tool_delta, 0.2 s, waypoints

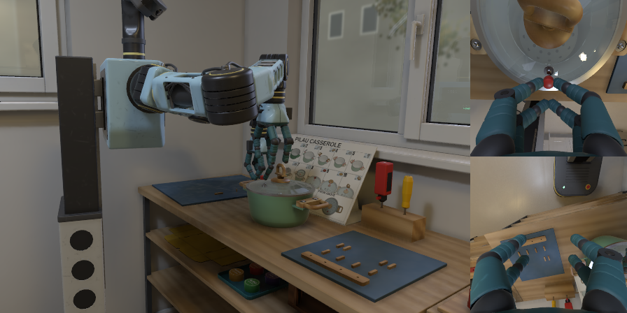R 95 157 971, 0 100 0, -37 0 93, 65, tips 19 -41 131, 19 40 131, -19 40 131, -19 -40 131. L 82 273 1259, 0 100 0, 58 0 -81, 11, tips 19 13 130, 19 -14 131, -19 -6 127, -19 6 128. Base. Camera 446, 0 16 99, 100 -1 0

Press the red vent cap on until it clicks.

R500500500500500500500t500500500i500500500m500500500r500500500 L509500506500500500489t500489496i500519492m500509496r500491496 B500500500
